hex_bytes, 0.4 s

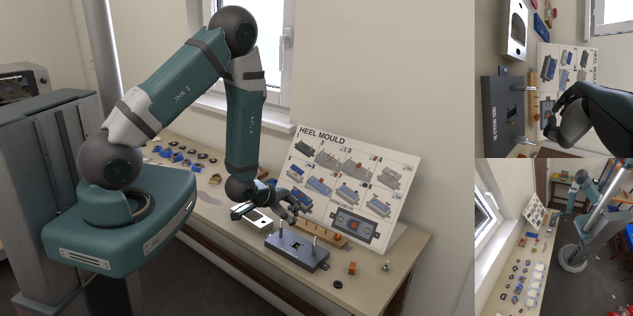R 164 568 788, 66 73 -16, 33 -8 94, 2, tips 17 35 106, 18 60 108, 6 43 74. Base. Camera 682, -1 43 90, 100 2 0

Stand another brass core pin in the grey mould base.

8148B27F1935ACF98EFB4800800800800800800800800800800800800
